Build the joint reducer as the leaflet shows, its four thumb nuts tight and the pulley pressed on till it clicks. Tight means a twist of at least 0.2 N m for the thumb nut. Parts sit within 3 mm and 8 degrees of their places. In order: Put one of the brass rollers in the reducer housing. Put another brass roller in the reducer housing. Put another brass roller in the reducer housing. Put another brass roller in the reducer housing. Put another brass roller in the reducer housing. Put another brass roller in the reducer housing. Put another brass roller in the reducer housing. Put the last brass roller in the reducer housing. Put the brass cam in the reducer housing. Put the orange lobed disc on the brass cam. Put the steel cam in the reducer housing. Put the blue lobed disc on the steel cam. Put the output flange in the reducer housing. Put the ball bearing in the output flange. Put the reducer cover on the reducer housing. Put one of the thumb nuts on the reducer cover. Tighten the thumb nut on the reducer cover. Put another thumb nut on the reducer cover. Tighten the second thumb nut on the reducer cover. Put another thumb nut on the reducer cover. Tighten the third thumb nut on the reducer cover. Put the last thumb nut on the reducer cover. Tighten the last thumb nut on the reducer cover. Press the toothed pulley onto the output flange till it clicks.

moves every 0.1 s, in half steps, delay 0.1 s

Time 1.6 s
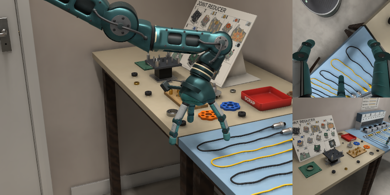C522 R533637529500600500580500560148t500416653i573542653m427542653e484561534

hold
R502498491501496498500t500506500i495497500m505497500
R505496476502490497500t500512500i490494500m510494500
R508496456505484496500t500511500i490494500m510494500
R509492439505476496500t500509500i491495500m509495500
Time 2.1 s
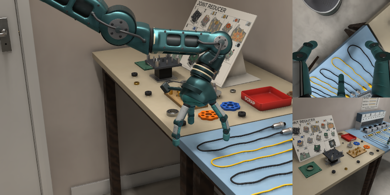C522 R534636525501600502577498564134t500425653i565538653m435538653e483563533

R501486423502472497500t500506500i491495500m509495500
R489482412500468497500t500505500i491495500m509495500
R479478409498468499500t500505500i491495500m509495500
R469474409494470501500t500507500i491495500m509495500
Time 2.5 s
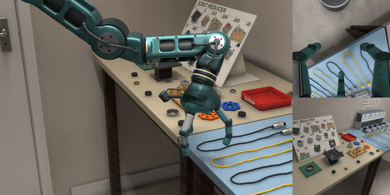C522 R533633508503600504561495579111t500433653i554531653m446531653e478569525

R466480419493480502500t500508500i490494500m510494500
R468492436494490505500t500508500i490494500m510494500
R479504459495500504500t500508500i490494500m510494500
R491512483499508502500t500508500i490494500m510494500
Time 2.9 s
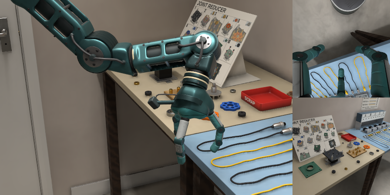C522 R527629492501600501550499587090t500442653i544525653m456525653e471576518

R498512499499508502500t500508500i489494500m511494500
Rt500509500i489494500m511494500
Rt500512500i489494500m511493500
Rt500512500i489493500m511493500
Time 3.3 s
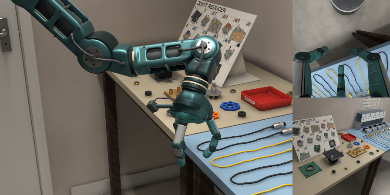C522 R526631490500600500554500584061t500454653i530517653m470517653e471575517

Rt500513499i488493499m512493499
Rt500513499i494497499m506497499
Rt500513500i495497500m505497500 B502500504
Rt500512500 B506500512
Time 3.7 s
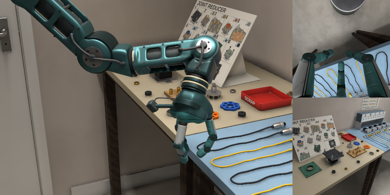C522 R526631490500600500554500584032t500471652i519511652m481511652e471575518

Rt500502499i495497498m505497498 B511500523
Rt500501500i499499500m501499500 B516501534
Rt500501500i498499499m502499499 B521501545
R501500506t500511496i489493494m511493494 B526501553
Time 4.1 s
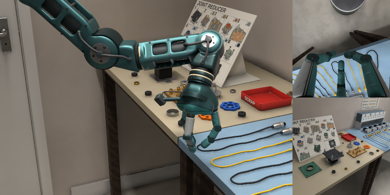C522 R532631504500600500546500589023t500477652i516509652m484509652e474575525

R501500506t500519491i478487486m522487486 B529502560
Rt500501501i503502502m497502502 B532502568
B535502571
B536502574
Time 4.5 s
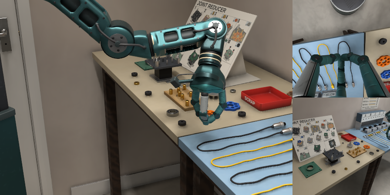C522 R541631535500600500531500595001t500489648i507504648m493504648e480575548

B537503578
B537503579
B537503576
B536503572
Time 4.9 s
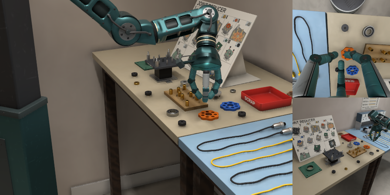C522 R544631585500600500505500600020t500482652i516509653m484509653e482575578

B534502569
B530502562
B527502556
B523501548
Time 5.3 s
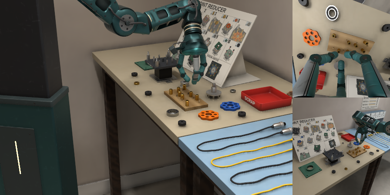C522 R537631624500600499484501599020t500482652i516509653m484509653e478575605

B519501537
R501498496 B514501528
B508501518
B503501508
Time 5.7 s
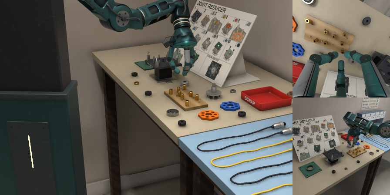C522 R530631643500600499474501597020t500482652i516509653m484509653e473575620

R502500494
hold
hold
hold
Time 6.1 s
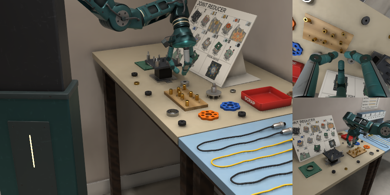C522 R530631643500600500473500596020t500482652i516509653m484509653e473575621

hold
R501514506500502500500 B500500500
R503528510500506500500
R503530512500506500500
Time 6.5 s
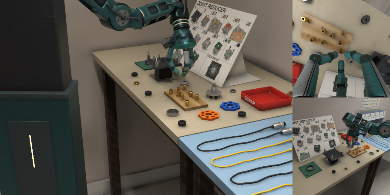C522 R530634645500600499475500597020t500482652i516509653m484509653e473575622

R503524512500504500500
R501514508501502498500
hold
hold
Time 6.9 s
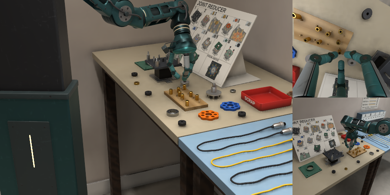C522 R531638647500600500477500597020t500482652i516509653m484509653e475572624

hold
R506510495
R510522493
R506524495499502502500
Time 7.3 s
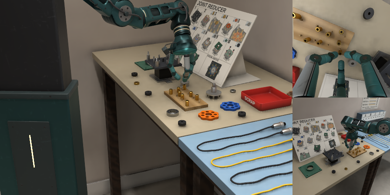C522 R531639646500600500477500597020t500482652i516509653m484509653e475572624

R501522498
R502522501
R500522500
R500512500
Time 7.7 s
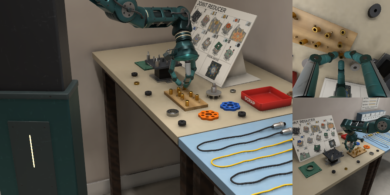C522 R532645646499600499478501598020t500482652i516509653m484509653e478569625

R500504500
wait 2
Rt500502500i497499500m503498500
Rt500504500i496497500m505497500
Rt500505500i495497500
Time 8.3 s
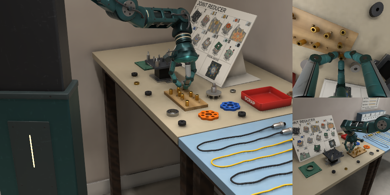C522 R532646646500600499478500598019t500482652i515509653m485509653e478568625

Rt500505500i495497500m505497500
Rt500505500i495497500m501499500
Rt500501499i497499498m503498498
Rt500502498i495497496m506497496
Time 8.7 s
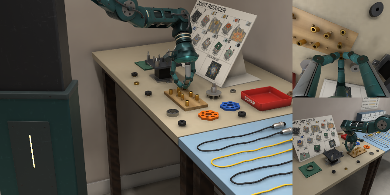C522 R532646646500600499478500598010t500487653i511507654m488507654e478568625

hold
Ri496498498m505497498
Rm504498498
hold
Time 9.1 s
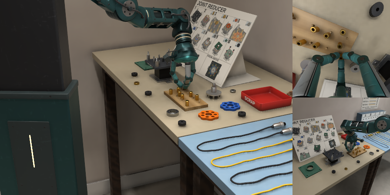C522 R532646646500600499478500598009t500486652i511506652m489506652e478568625

R500498500
R500490500500496500500
R500482500500492500500
R496478505500488500500
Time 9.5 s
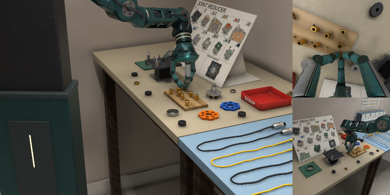C522 R532645646500600499478500597010t500486652i511506652m489506652e478569625

R493476512500482500500
R489474522500476500500
R487474530500472500500
R485476534500468500500
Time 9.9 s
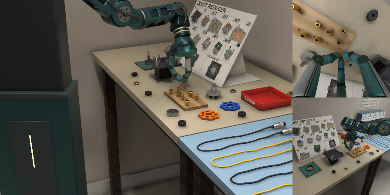C522 R531640648500600500464500593010t500486652i511506652m489506652e474573624

R484476538500466500500
R483476539500466500500
R483474539502466501500
R482476537502466501500
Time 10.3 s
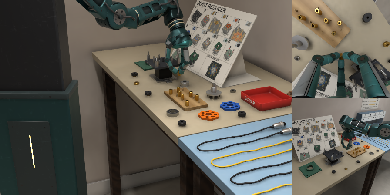C522 R527634656500600499442500581009t500486652i511506652m489506652e469575626

R482476537501466498500
R483476539501466498500
R483476539500466500500
R483476539500466500500
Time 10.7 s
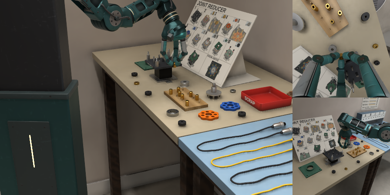C522 R524629665500600500423500564009t500486652i511506652m489506652e465577628

R484476538500466500500
R484476538502466501500
R485478536502466501500
R486486532500470500500
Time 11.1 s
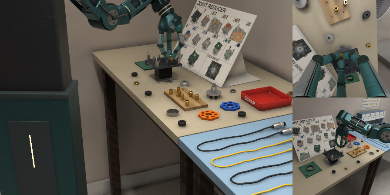C522 R520624673500600500409500541009t500486652i511506652m489506652e462577630

R489492524500474500500
R494504515501480498500
R496516505502486501500
hold
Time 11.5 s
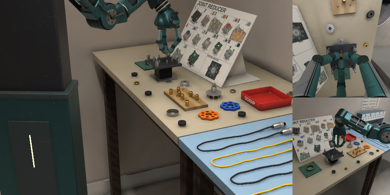C522 R517622679500600500402500522009t500486652i511506652m489506652e461577631

hold
hold
R500510500500500497500
R497518500
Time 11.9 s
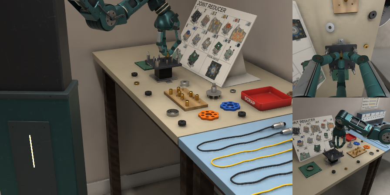C522 R517623679499600500402499519009t500486652i511506652m489506652e461577631

R497518500
R500512500
R500510500
R500512500
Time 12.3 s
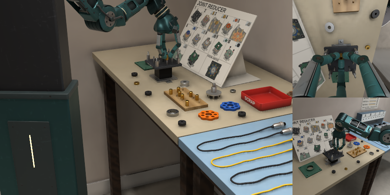C522 R517627679500600500402500519009t500486652i511506652m489506652e460578630

R500514500
R500514500t500504499i496496498m503497499
R500514500i496496498m503497499
R500512500i496497498m503497498
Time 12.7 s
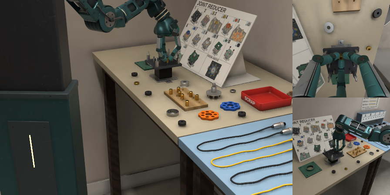C522 R517630679500600500402500519009t500487652i511506652m489506653e460578630

R500508500i496497498m504496498
R500502500
hold
hold
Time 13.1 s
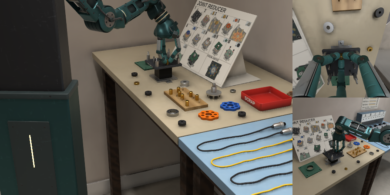C522 R517631679501600500402501519009t500487652i511506653m489507653e459579630

Rt500502498i497498498m503497498
R500500500t500501500i499499500m501499500
R500498500t500499500i501500500m499500500
R500496500t500499500i501501500m499501500
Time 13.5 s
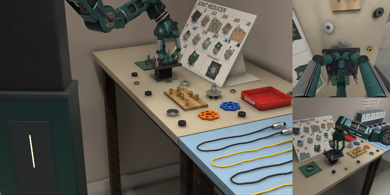C522 R517631679501600500402501519009t500487652i511506652m489507653e459579630

R500488500t500498500i502501500m498501500
R500480500t500497500i502501500m498501500
R501474498t500496500i504502500m496503500
R503474490500498500500m497502499
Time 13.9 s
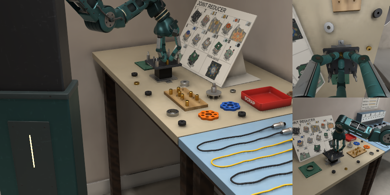C522 R517629679501600500402500519014t500484652i513508653m487508653e460578630

R508486466500490500500
R513502440500484500500
R519514416500480500500
R523520404500476500500
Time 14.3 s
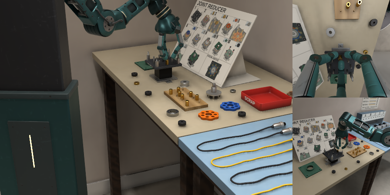C522 R519626672501600500401501513021t500481652i516509653m484509652e459582625

R523522400500472500500
R523524400498472499500
R522526409498476499500
R517530425500480500500
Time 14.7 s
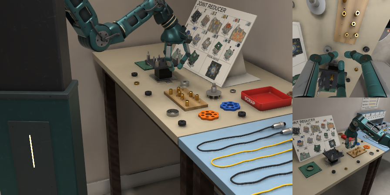C522 R524631650501600500400501493021t500481652i516509653m484509652e456590609

R509534454500488500500
R505534481
R502522494
hold
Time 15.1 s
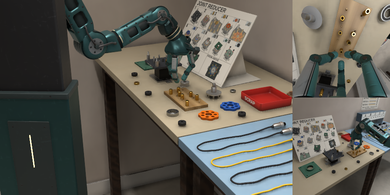C522 R527638639501600500401501483021t500481652i516509653m484509652e453593602

R499500502500500500500
hold
hold
hold
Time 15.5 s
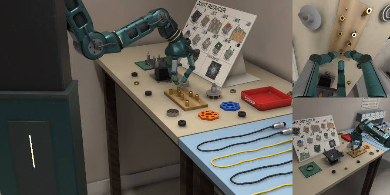C522 R527639639501600500401501483021t500481652i516509653m484509652e453593602

R502512501
R503522500499500502500
R501524498
R500520500
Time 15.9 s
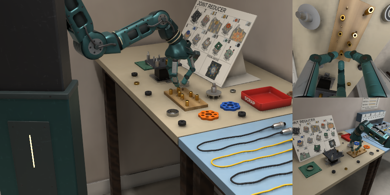C522 R527641639500600500401500483021t500481652i516509653m484509652e453593602

R500518500
R500516500
hold
hold
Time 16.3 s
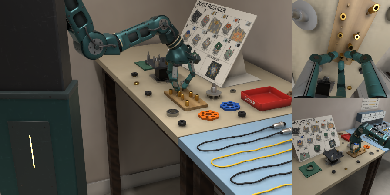C522 R527645639500600499401500483021t500481652i516509653m484509652e453593602

R500500500
hold
Rt500503500i497498500m502499500
Rt500505500i495497500m504498500
Rt500505500
Rt500505500i495497499m504497500
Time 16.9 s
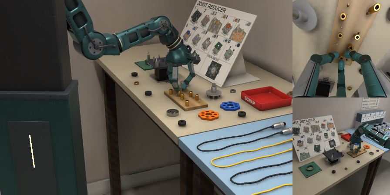C522 R527646639500600500401500483016t500484652i514508653m485509652e453593602

Rt500505500i495497500m504497500
Rt500505500i499499500m501500500
Rt500502498i495497497m504497497
Rt500502498m505497497
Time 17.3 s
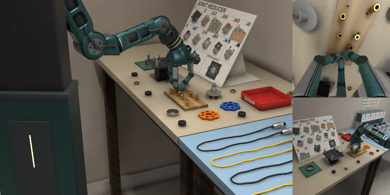C522 R527645639500600500401500483010t500488653i511506654m487507653e453593602

hold
hold
R500488500500498500500
R499474504
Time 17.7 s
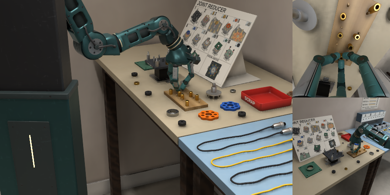C522 R527646639500600500401500483009t500488652i510506653m488507653e453593602

R497464523500494500500
R496462545500488500500
R495458569500482500500
R491456584500478500500
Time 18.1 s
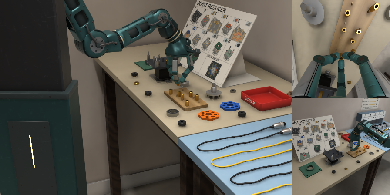C522 R527639644500600500402500478009t500488652i511506653m488507653e455592605

R492454590500476500500
R491454591500476503500
R493454592502476501500
R491456591500478500500
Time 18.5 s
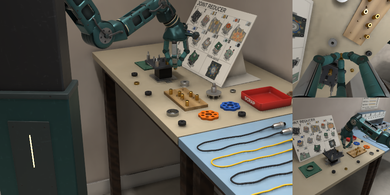C522 R525630661500600499407500463009t500488652i510506653m488507653e460587615

R491462584500478500500
R494474574502480501500
R496498548502486501500
R498518519501494498500
